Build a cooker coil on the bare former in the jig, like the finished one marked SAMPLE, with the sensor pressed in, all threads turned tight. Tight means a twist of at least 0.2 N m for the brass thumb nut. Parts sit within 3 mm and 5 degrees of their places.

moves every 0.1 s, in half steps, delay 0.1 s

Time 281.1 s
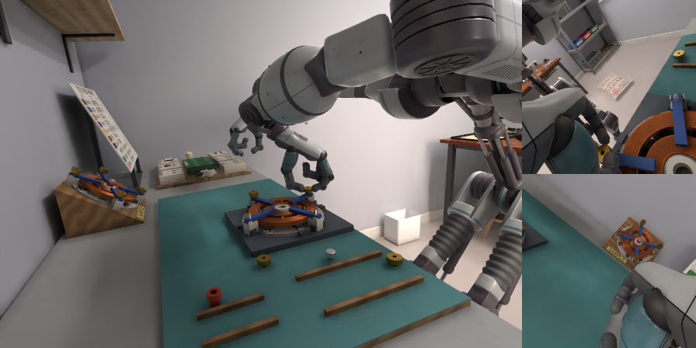C514 R487548514500600499412500453017t524532633i526585635m509555592e575493623 L529562435500600500402500520007t528461633i526423635m509444579e565482358

L500500500500500500500
hold
hold
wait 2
R503500479500494500500t500499500i499501500 L501500506500504500500t496492496i502510495
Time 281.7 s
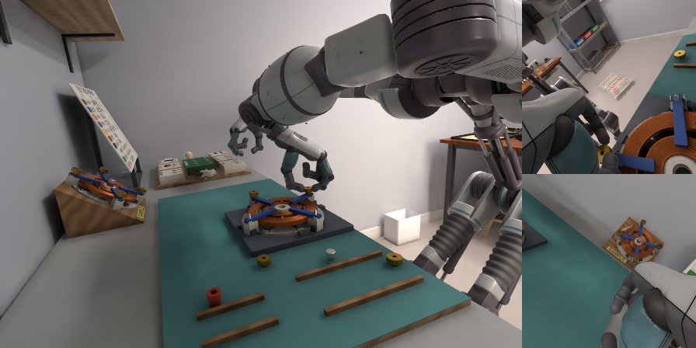C514 R487548514500600499412500453017t524532633i526585635m509555592e575493623 L529562434500600500402500519007t526461633i526424635m509444579e565482357

R505500455500488500500 L503502516t502499500i500500501
R505500420500476500500i500501500e446482466 L503502518500504500500t503501500i500498501
R507502395500464500500e429478451 L503498516i499497501
R509502381500454500500e421470440 L501480508500498500500t499501500i499498500
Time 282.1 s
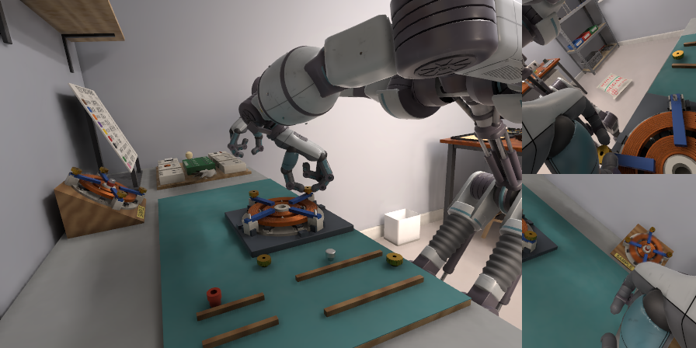C514 R488548502500600500418500443018t524531633i525586635m509555592e565489616 L529562435500600500402500521008t529463634i527423636m509444579e564482359

R508500375498448500500e419466430 L501460496500488500500t498501500i499498500
R509498373498442500500e418466420 L507442466500468500500t499505500i500495500m500500501
R509498373498440500500 L513438435500448500500t498506500i499494499m500501507
R510498375498438500500 L517452410500434500500t498504500m500502509e579474402
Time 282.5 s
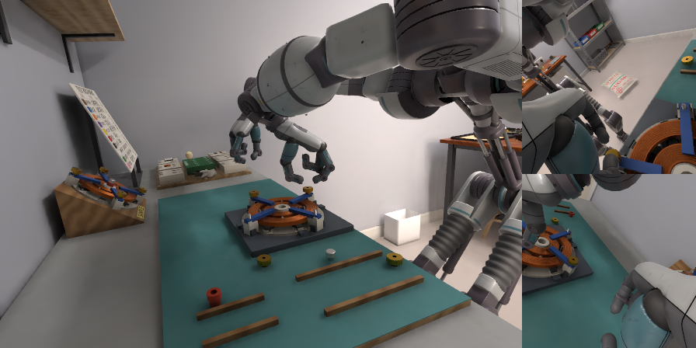C514 R489548477500600500446500416019t524531633i525586635m509555592e547483600 L530553432500600500400500506013t527466634i526419636m509444580e571477351

R510500379498436498500 L520474401500426500500t498502500m500502509e592488393
R507500381500434498500 L520490403502422498500t498500500i500499500m500500507e598502394
R507498383498432500500 L517496406502422498500e605504399
R507500383498432500500 L517500410502422500500m500499503e612502406
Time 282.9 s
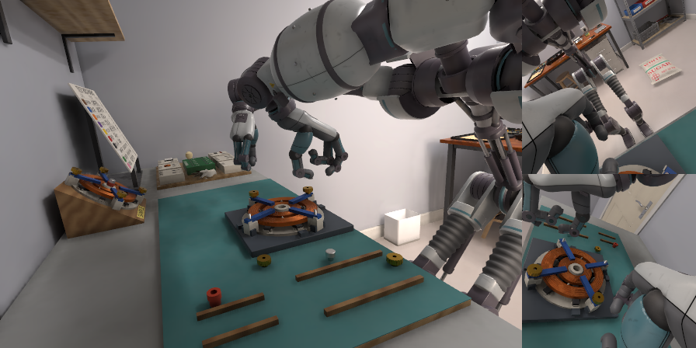C514 R491547451500600500490500401019t524531633i525586635m509555592e531482578 L534548413500600499411500455017t525468633i525416635m509446591e590475329

R507500385498434498500 L518500414500420500500e615508414
R509500383500434498500 L519500418502420500500e621508421
R509500383500434500500 L517500418502420500500e626506428
R509500381500434500500 L517500418500420502500e626506439
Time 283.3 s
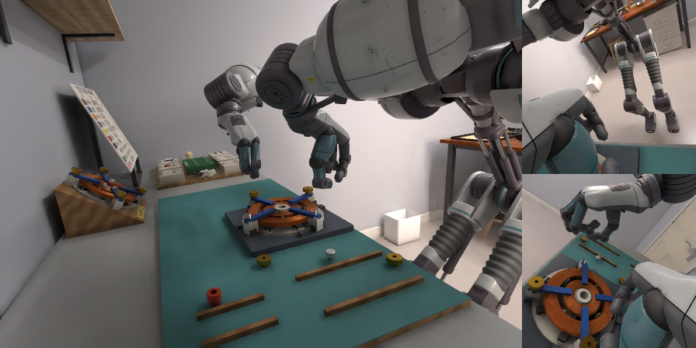C514 R492547427501600500538500407019t524531633i525586635m509555592e518488550 L537547395501600500450500414017t524468633i526416635m509446593e614476313

R509500381500434500500 L517500418500418502500e629508446
R508500379500436502500 L517500420500418502500e630510454
R508500379500440502500 L517500420500420502500e628510463
R508502379500444502500 L517500422500424502500e619512472
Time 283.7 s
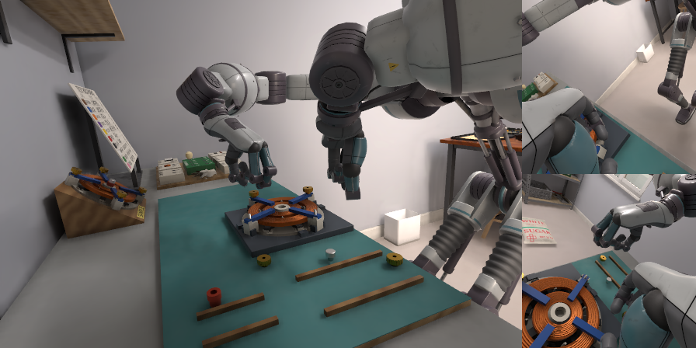C514 R494547402501600499576499435019t524531633i525586635m509555592e513492513 L541548378501600499506499400017t524468633i526416635m509446593e640478303

R509504381500448502500 L515498422500426502500
R508512391500456502500 L516500426500430502500e607532482
R506520400501464504500 L514500427500434502500e599540486
R504528416503470504500 L516500424500434502500e592538493
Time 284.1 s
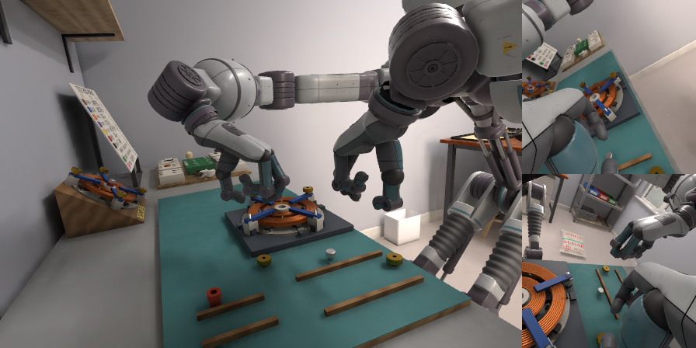C514 R495549378502600499594498465019t524531633i525586635m509555592e520496477 L544547362501600500555500417017t524468633i526416635m509446593e661483299

R503534443503478504500 L516500414498430502500e591538497
R499534470503488504500 L521502405498428500500
R494514491501496506500 L520496399498430500500
L519498408498440500500
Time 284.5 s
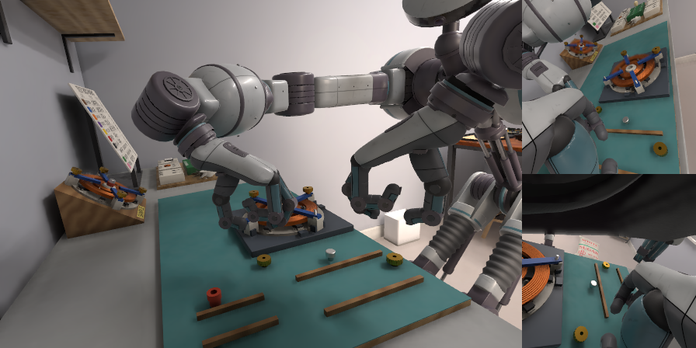C514 R496555367501600500598498479019t524531633i525586635m509555592e528499460 L547548344501600501589500454017t524468633i526416635m509446593e679491299

L514500425496456503500
L510502448496474501500
R498500498500500500500 L506502473
hold
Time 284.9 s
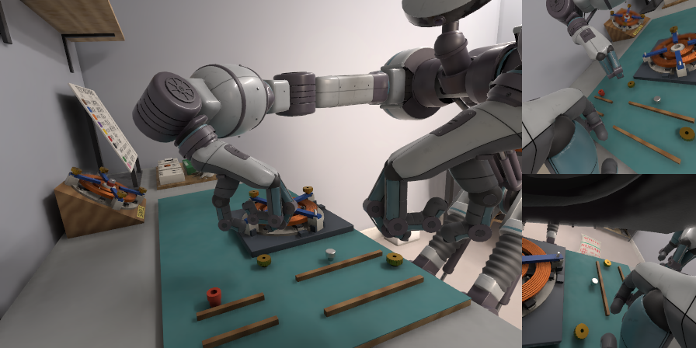C514 R496556367500600500598500479019t524531633i525586635m509555592e527499461 L550547330500600501598500480017t524468633i526416635m509446593e686494299

R500500500 L498500500498500500500
hold
hold
hold
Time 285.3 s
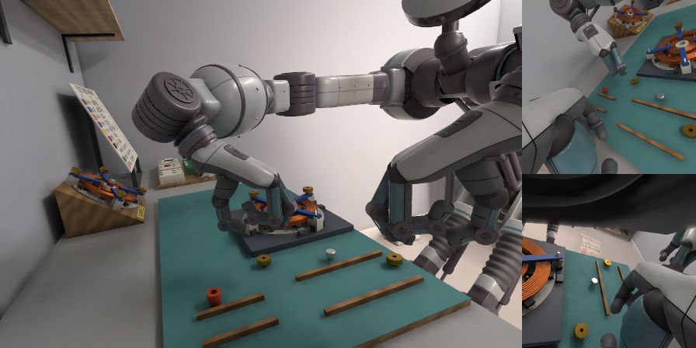C514 R496556367500600500598500479019t524531633i525586635m509555592e527499461 L550547330500600500598500480017t524468633i526416635m509446593e686494299

R501518508
R505538517e485512529
R507560527e481522542
R509570529e481532542
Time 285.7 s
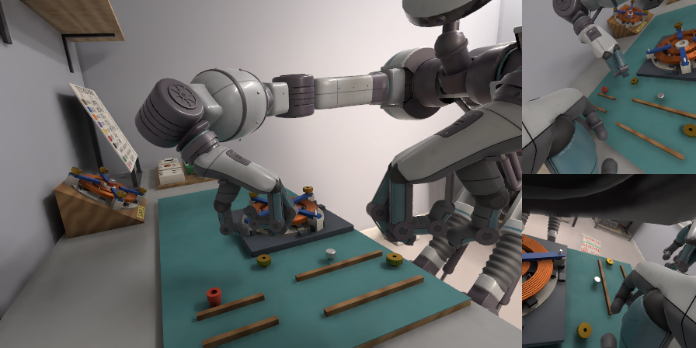C514 R497561369500600500598500479019t524531633i525586635m509555592e525501466 L550547330500600500598500480017t524468633i526416635m509446593e686493299

R508570521e487536529
R504558510
R500540502
R502526500
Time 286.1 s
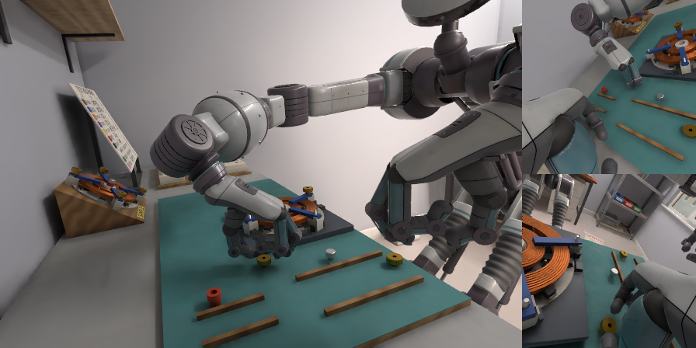C514 R498574373500600500598500479019t524531633i525586635m509555592e523508470 L550548330500600500598500480017t524468633i526416635m509446593e686494299

R502512500
hold
Ri500501501
hold
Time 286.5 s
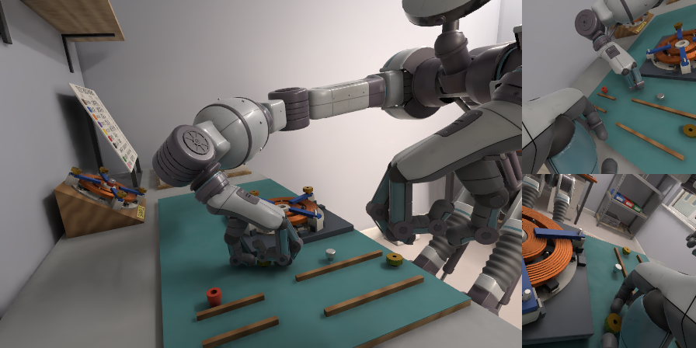C514 R498576373500600500598500479018t524531633i526585634m509555592e524509469 L550547330500600500598500480017t524468633i526416635m509446593e686494299

Rt501502500i500500501
R500500500t500505500i500496501
R500496498
R500496498i500496501
Rt500502500i500495500
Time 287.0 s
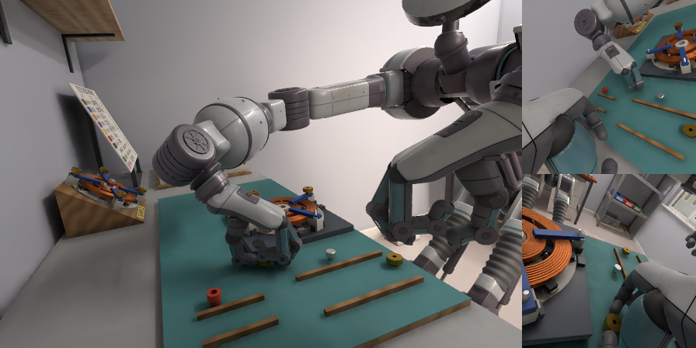C514 R498575373500600500598500479012t524535633i526581635m509555592e524509469 L550547330500600500598500480017t524468633i526416635m509446593e686494299

Ri500495500
Rt500502500i501495500
Rt500500499i500498499
Rt501504498i501496498m500499496
